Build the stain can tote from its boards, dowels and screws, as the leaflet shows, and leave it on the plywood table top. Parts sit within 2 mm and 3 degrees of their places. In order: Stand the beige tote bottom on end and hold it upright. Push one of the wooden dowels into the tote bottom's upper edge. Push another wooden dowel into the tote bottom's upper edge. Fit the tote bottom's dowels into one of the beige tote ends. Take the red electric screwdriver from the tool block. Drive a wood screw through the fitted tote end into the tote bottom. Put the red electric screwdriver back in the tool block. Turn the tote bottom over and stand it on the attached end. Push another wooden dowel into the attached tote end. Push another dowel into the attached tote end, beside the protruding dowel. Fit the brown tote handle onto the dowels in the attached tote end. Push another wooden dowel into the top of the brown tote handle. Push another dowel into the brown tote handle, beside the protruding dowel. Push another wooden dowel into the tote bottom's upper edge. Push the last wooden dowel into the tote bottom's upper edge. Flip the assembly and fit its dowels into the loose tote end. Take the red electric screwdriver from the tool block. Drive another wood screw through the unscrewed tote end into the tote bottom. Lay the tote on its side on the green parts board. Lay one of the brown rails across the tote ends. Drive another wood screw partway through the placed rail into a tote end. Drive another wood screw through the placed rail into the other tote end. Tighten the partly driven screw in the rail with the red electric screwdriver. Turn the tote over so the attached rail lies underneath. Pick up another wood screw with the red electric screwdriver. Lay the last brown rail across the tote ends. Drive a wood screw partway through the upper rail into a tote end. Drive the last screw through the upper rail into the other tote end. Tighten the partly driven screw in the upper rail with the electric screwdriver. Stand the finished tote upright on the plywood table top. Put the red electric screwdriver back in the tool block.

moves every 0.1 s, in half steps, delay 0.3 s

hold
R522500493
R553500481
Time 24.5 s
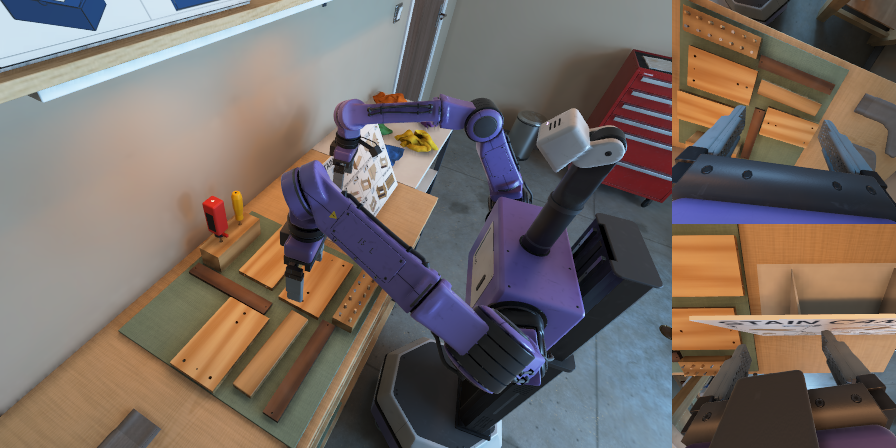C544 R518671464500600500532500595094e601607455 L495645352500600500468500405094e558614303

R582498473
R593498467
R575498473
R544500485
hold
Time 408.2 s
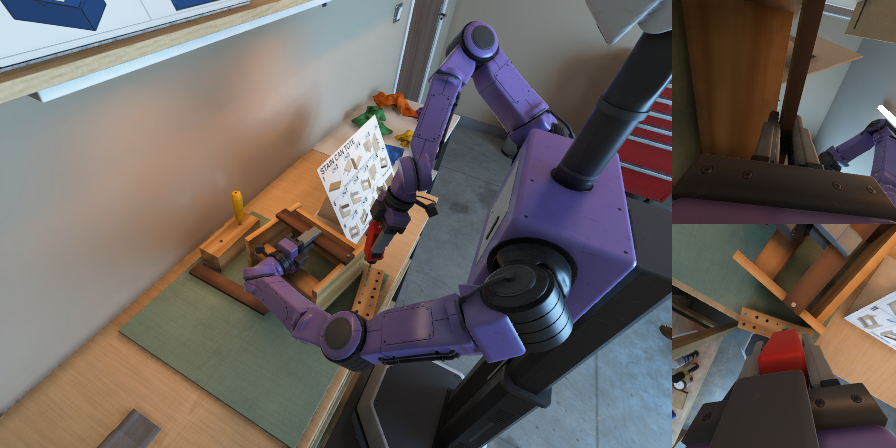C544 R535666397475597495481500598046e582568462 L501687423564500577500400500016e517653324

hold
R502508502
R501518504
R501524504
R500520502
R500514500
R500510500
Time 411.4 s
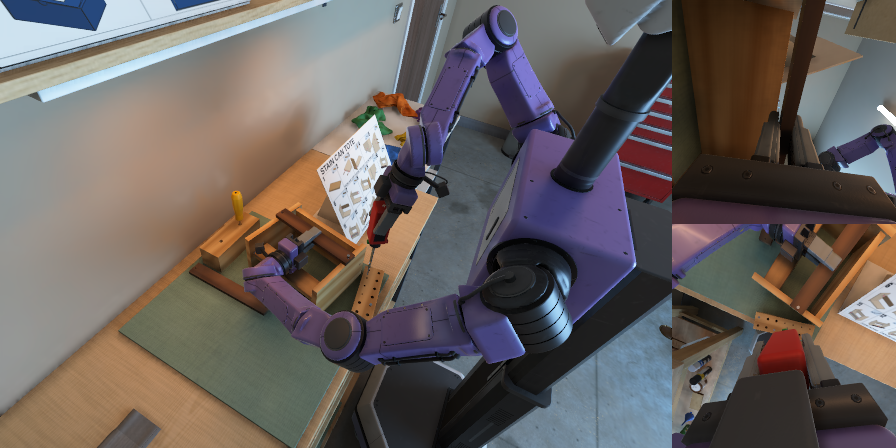C544 R533643392475597499490499600046e589559459 L501687423564500577500400500016e517653324

R415472590500506500500e490530528
R409482589e479534520
R406488586500504502500e473534511
R401496581500504502500e465536501
R398498576e457538493
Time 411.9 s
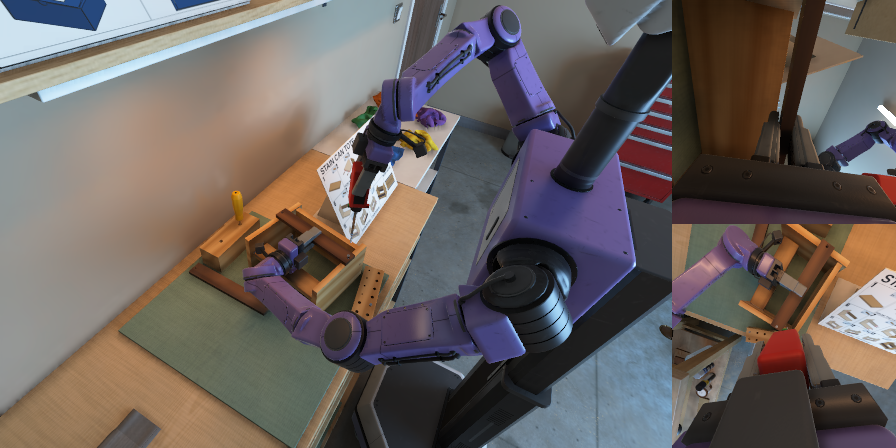C544 R519630409475597499496500600046e593561466 L501687423564500577500400500016e517653323

R394502571502504502500e450540485
R393504569e443544477
R392508565500504502500e437550468
R393510561
R403514551
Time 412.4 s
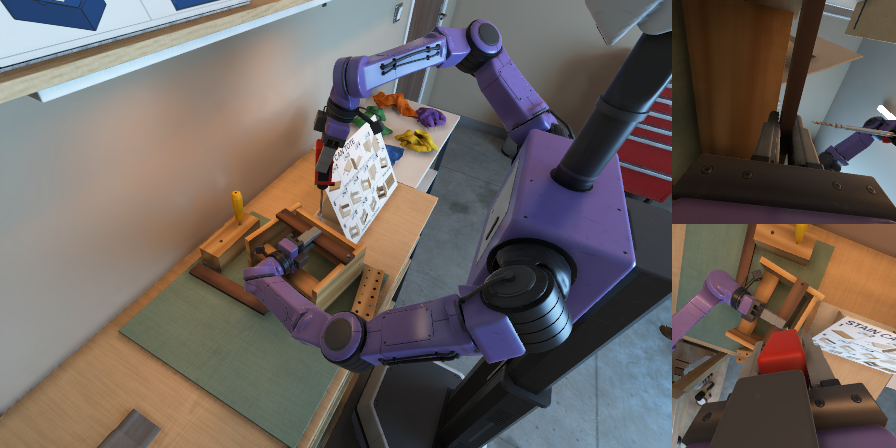C544 R497629427475597500499500600046e585569466 L501687423564500577500400500016e517653323

R420518538502502502500
R450516522
hold
hold
hold
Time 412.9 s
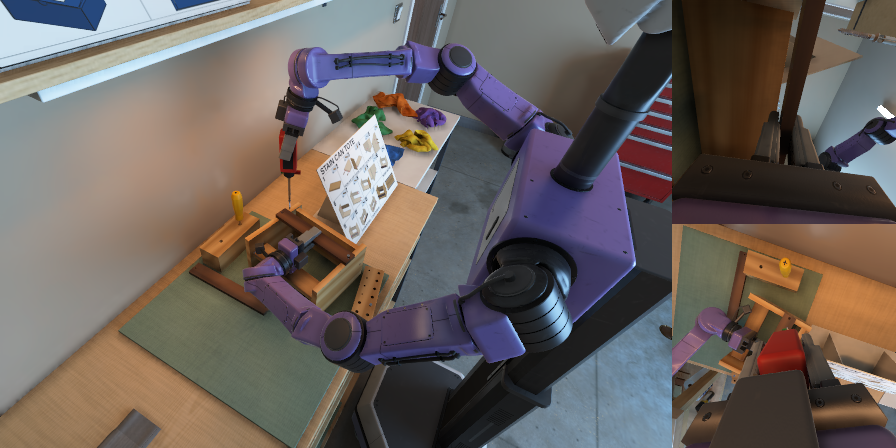C544 R476632439475597500501501600046e571580457 L501687423564500577500400500016e517653323

hold
hold
L498500498
L498498498500498500500
L498500498
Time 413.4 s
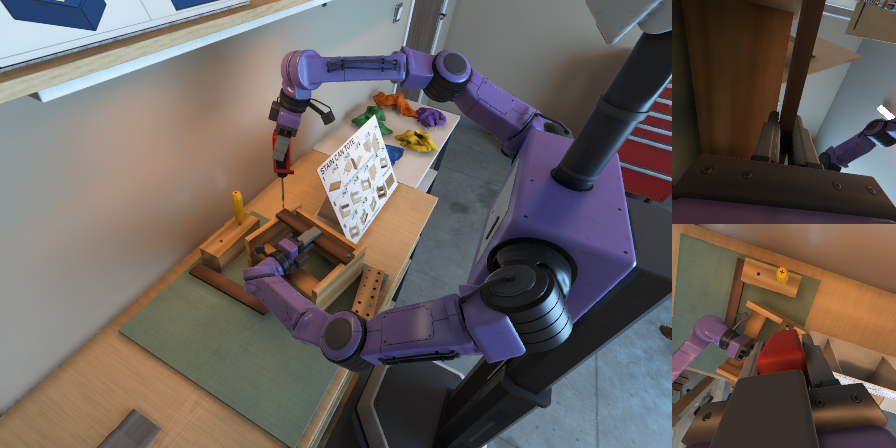C544 R473633440474597501501500600046e569582455 L501687423564500577500400500016e517653323

L498504500
L500508500
L498512500
hold
hold
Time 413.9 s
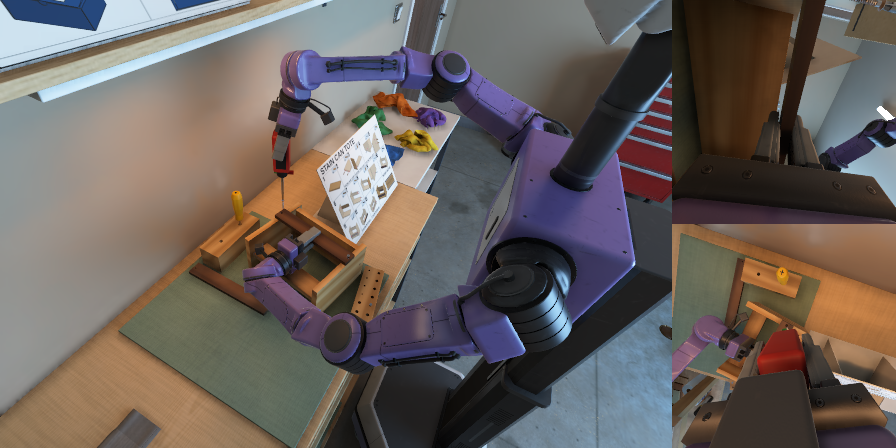C544 R473633440474597500501500600046e569582455 L500687423563500578500400500016e517653323

hold
hold
R492510500
R488522499
R488528499
R491524502
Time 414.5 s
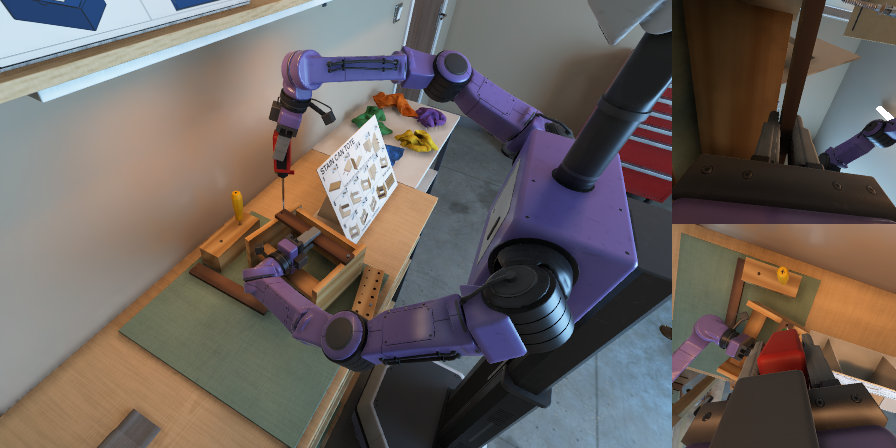C544 R473633440474597501501500600046e569582455 L500687423563500578500400500016e517653324

R495520503
R497518503
R498518502
R498516502
R498514502 L498512502
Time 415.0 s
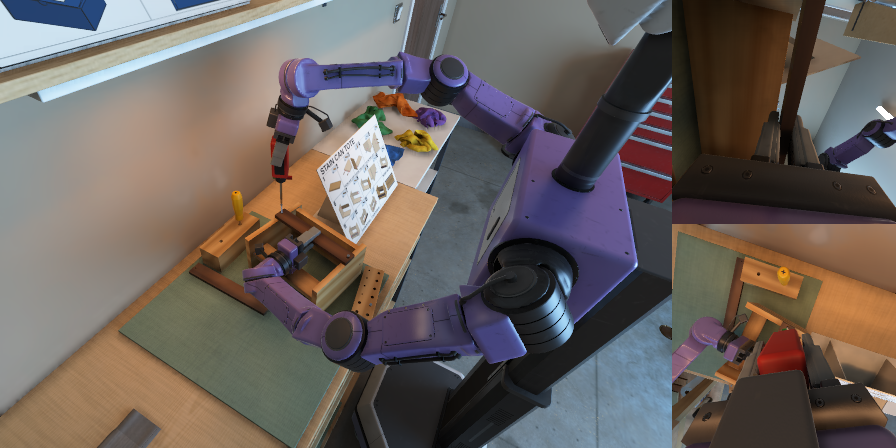C544 R472637440474597501501500600046e568584454 L500687423563500578500400500016e517653324

R497514503
R495512503 L496514501
R495514503
hold
R495516503
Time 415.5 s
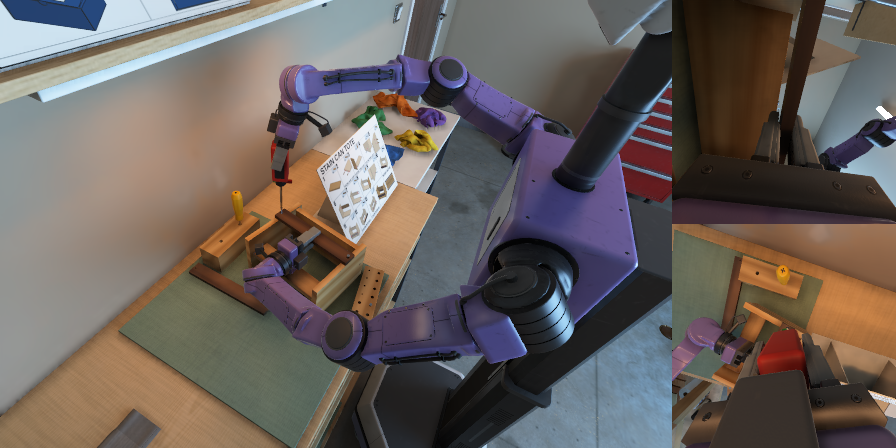C544 R472640440474597501501500600046e568585454 L500687423563500578500400500016e517653324

hold
hold
hold
hold
R495516503
